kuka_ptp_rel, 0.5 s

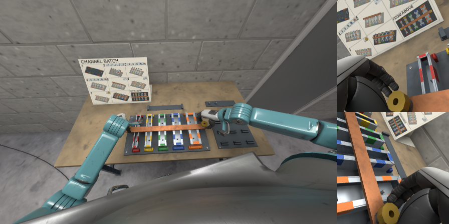R joints 3 69 -35 122 37 -40 26, 355 -292 81, -1 -1 -100, 89 45 -1, 40, tips 15 19 124, 21 74 125, 4 73 125. L joints 18 13 -38 107 -11 -89 54, 446 126 82, 0 0 -100, -96 -28 1, 41, tips 15 -19 125, 21 -75 126, 4 -74 125. Torso joints 399. Base. Head -15 55. Camera 110 -19 638, 55 -15 -82, -26 -97 0

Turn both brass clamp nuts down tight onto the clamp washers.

R: PTP_REL {A1 17.80, A2 -1.02, A3 -11.42, A4 -13.76, A5 50.65, A6 -7.12, A7 -72.76}
R: GRIP(38.9)
R: SET_middle({middle_x 0.0, middle_y 0.2, middle_z 1.0})
L: PTP_REL {A1 1.81, A2 -8.97, A3 1.17, A4 -7.68, A5 -11.78, A6 -11.35, A7 16.18}
L: GRIP(39.0)
L: SET_index({index_x -0.1, index_y 1.1, index_z 0.2})
